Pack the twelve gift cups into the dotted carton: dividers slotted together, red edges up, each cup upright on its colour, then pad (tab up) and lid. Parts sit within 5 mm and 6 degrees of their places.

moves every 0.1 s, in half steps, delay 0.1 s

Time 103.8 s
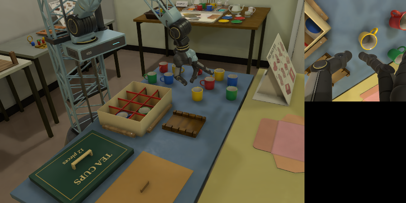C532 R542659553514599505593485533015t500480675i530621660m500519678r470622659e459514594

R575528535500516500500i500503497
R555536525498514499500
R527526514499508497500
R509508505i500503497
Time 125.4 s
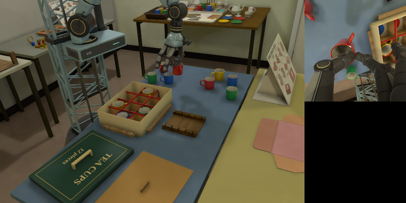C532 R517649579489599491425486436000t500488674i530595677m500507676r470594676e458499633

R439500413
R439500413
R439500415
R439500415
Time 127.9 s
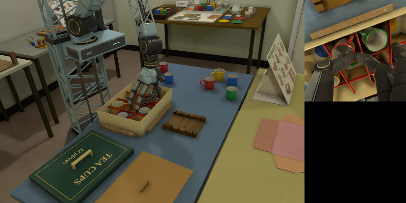C532 R484674531489599491425486436000t500488674i530595677m500508676r470594676e461512599

R500506500m500501500
hold
Rt500500499m500501499
Rt500499500m500501500
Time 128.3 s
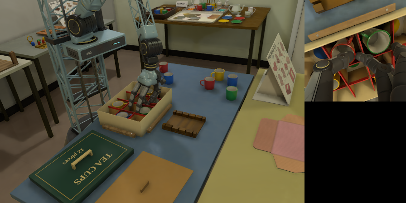C532 R484675531489599491425486436001t500485675i530595677m500509676r470594676e461513598

Rt500498500m500503500
Rt500500499m500501500
R498488499t500497499m500504500
R498470499t500498500m500505501e481480506
R508448507500498500500i500504498r500504498
R524428517500494500500t500498501i500517491m500504501r500517491
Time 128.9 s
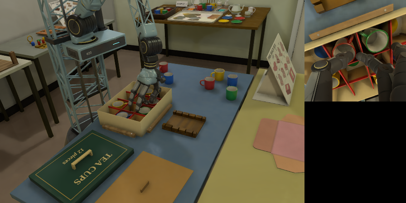C532 R484671531489599491425486436007t500483674i530595677m500513676r470595676e458509600

R549434536500490500500t500498501i500520488m500503501r500520489
R573460553500488500500t500497501i500520487m500503501r500516490
R586484562499486502500i500513490m500502501r500513490
R591496566499486502500t500498501i500509492m500502501r500511492
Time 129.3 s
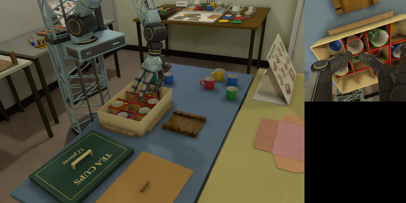C532 R496660540490599490430486430013t500481675i530617663m500517677r470614665e459505611

R589498567500486500500i500504496
R590500565501486498500r500504497
R589500567500486500500i500508493r500501499
R591502568500486500500
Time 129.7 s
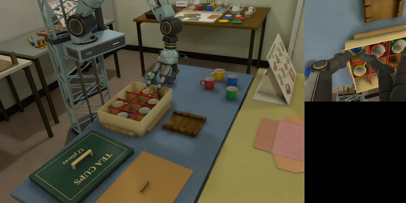C532 R516659555491599489437485423016t500479676i530619662m500518678r470624658e466507620

R591500568500486500500i500505496
R590500565501486498500
R590500565501486498500
R590500565500486500500
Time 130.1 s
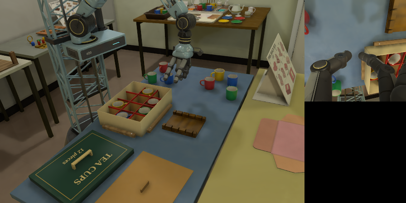C532 R535659569492599487446485417016t500479676i530625657m500518678r470624657e473512627

R590500565500486500500e530526523
R589500567501486498500
R588500564501486498500
R591500568500486500500
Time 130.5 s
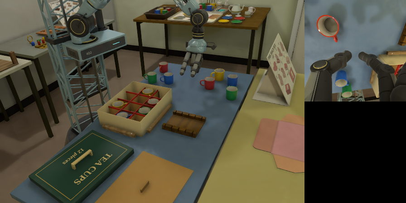C532 R555659584493599487455485412016t500479676i530625657m500518678r470624657e480518633

R590500565500486500500
R590500565501486498500
R588504564501486498500
R587512566501486498500
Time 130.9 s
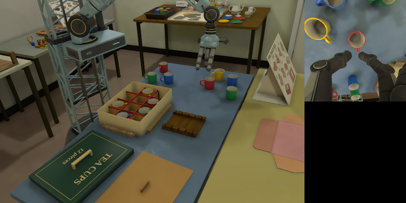C532 R574659598494599486464485408016t500479676i530625657m500518678r470624657e488528639

R578524557501486498500
R561538545501488498500
R537534528
R515516512498498499500
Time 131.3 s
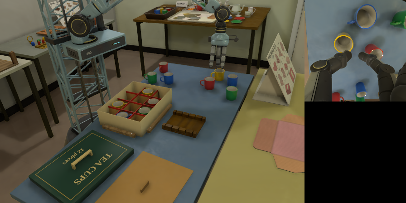C532 R589666610495599486473485405016t500479676i530625657m500518678r470624657e495539642

R502500501499498497500
hold
hold
R496514492t500501500m500499500
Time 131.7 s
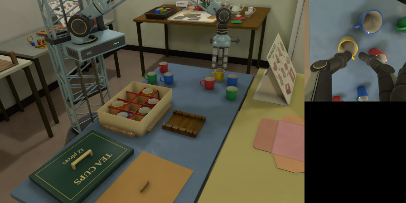C532 R590666610496599485474485405016t500479676i530625657m500518678r470624657e495539643

R496534482t500504499i500498502m500494498r500498502
R497548478502500501500t500501500i500500499m500499500r500501500
R498546487t500503499i500499500m500497499r500499500
R498530495t500508497i500497502m500489496r500497502
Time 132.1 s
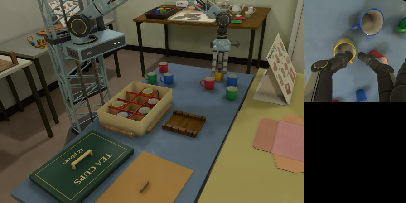C532 R590674607496599486474486405011t500481675i530623659m500515677r470625657e498544640

R497514501t500502501i500503497m500499501r500501499
Rt500502501m500499502
R500500500t500499501m500501501r500506495
Rt500511496i500503498m500484493r500501499
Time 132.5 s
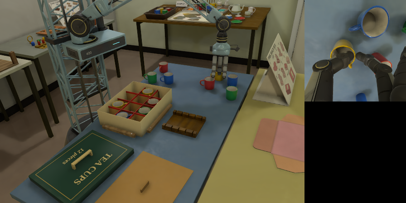C532 R590677607496599486474486405004t500484675i530619662m500512678r470622660e498545640

Rt500519491i500498501m500471485r500496503
Rt500501500i500505496m500501501r500502498
Rt500508497i500501499m500489496r500499501
Rt500516492i500494504m500477487r500494504
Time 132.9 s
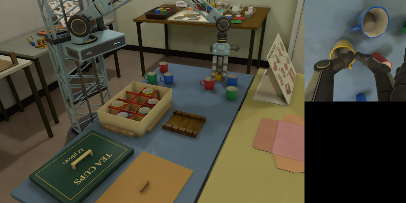C532 R590677607496599486474486405000t500487675i530621660m500509677r470622660e498545640

R500486500t500520489i500492506m500470482
R500466500t500520490i500492506m500471483r500492506
R498434499500498500500t500520490i500492505m500471483r500492505
R498408499500494500500i500492505r500492505
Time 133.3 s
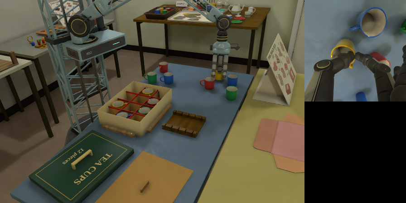C532 R590672607496599486474486405000t500488674i530613666m500507676r470613666e496541641

R489396490500478500500i500492505r500492505
R471404475500454500500i500492505r500492505
R447430456500442500500i500492505r500492505
R427462441500438500500i500491504r500491504
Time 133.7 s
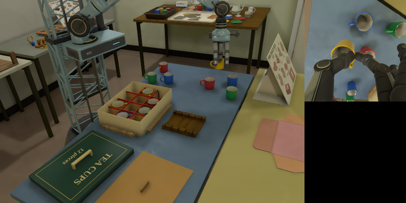C532 R586652603501599485497485401000t500488674i530603672m500507676r470603672e485524637

R416486430501438503500
R414496425501438503500
R413500427502440501500i500498501r500498501e433452424
R414500430502440501500e432458421
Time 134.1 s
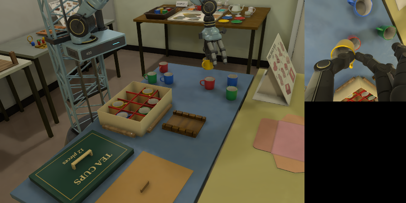C532 R568649588507599487542485411000t500488674i530595676m500507676r470595675e471512622

R418500431499442502500e435466426
R425500436500446500500e439472432
R428500439502448501500e441478433
R430498440501450503500e440484435
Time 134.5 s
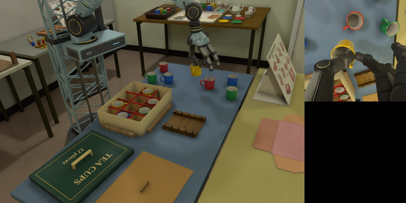C532 R552649574512599490576484436000t500488674i530594676m500507676r470594676e458505607

R431500442501452503500
R434500445502454501500
R435500443502454501500
R433500443502452501500
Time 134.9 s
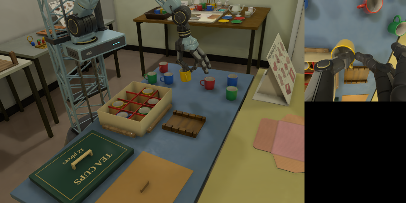C532 R537649562514599495593485467000t500488674i530594676m500507676r470594676e445503594

R433500443502452501500
R433500443500452500500
R433500443500452500500
R431502442502450501500
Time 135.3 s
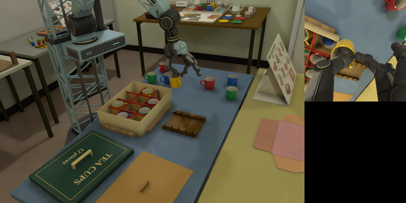C532 R523649550515599501599485503000t500488674i530594676m500507676r470594676e431503582

R428502439502448501500
R427502436500448500500
R425500436500446500500
R422500432502442501500
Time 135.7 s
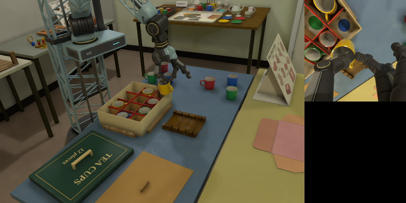C532 R507649536514599506590484541000t500488674i530594676m500507676r470594676e416507570

R418500427502440501500e423530441
R416500426500438500500e424532446
R415500428500438500500
R417504429499438502500
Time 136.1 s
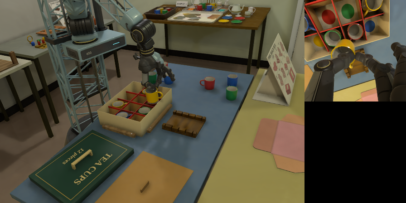C532 R489649521510599512563484576000t500488674i530594676m500507676r470594676e400513558

R417508429499438502500
R427518436500442500500
R441528450500450500500
R464526470499468502500
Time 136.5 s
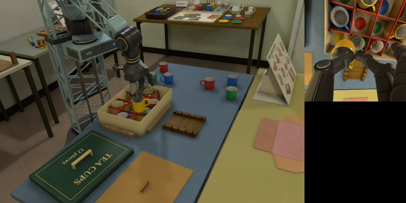C532 R473652506504599515523484596000t500488674i530594676m500507676r470594676e389521550

hold
R500500500
hold
hold
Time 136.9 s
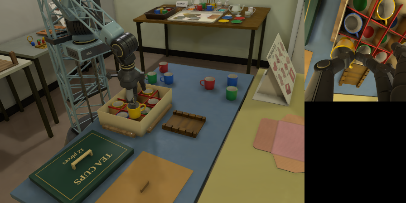C532 R469654504502599515514485598000t500488674i530594676m500507676r470594676e388523549

R504512501500500500500
R506528502
R504542501
R500548500
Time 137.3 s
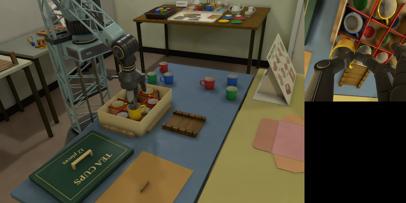C532 R470659504502599515514484598000t500488674i530594676m500507676r470594676e390526547

R499552502
R500554500498498499500
R500548500
R500536500t500518491m500474485
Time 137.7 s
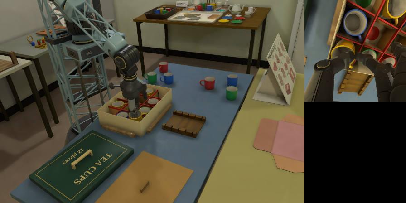C532 R470670504502599515513485598000t500488674i530594676m500507676r470594676e392531543

R499522502t500508497m500488495
R499512502t500499500m500499500
Rm500501500
hold
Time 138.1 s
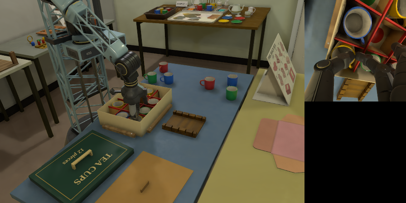C532 R470674504502599515513485598000t500486675i530594676m500508676r470594676e393533542

Rt500500499m500501499
R500500500t500499500m500501500
Rt500497500m500503500
Rt500499500m500501500
R500488500t500497500m500504500
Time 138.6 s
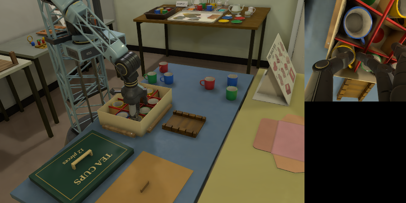C532 R470675504502599515513485598004t500484675i530594676m500511676r470594676e393533542

R500470500t500499500
R511446506500504500500i500502499r500502499e491476514
R529430514502508501500t500498500i500515492m500503501r500515492e499468521
R557440524500514500500t500498501i500520489m500504502r500520489
